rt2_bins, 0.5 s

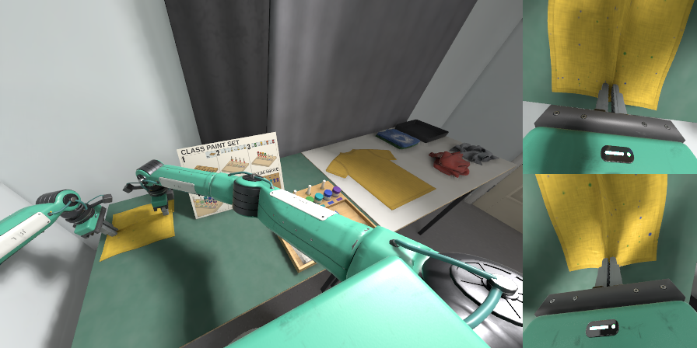R 693 164 44, 1 13 -99, 100 1 1, 2. L 695 365 15, 1 -21 -98, -100 -1 -1, 7. Base. Camera 133 -30 642, 69 -29 -66, -39 -92 0

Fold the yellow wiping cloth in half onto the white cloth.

0 128 128 130 128 128 128 254 128 128 147 128 128 128 252 128 128 128
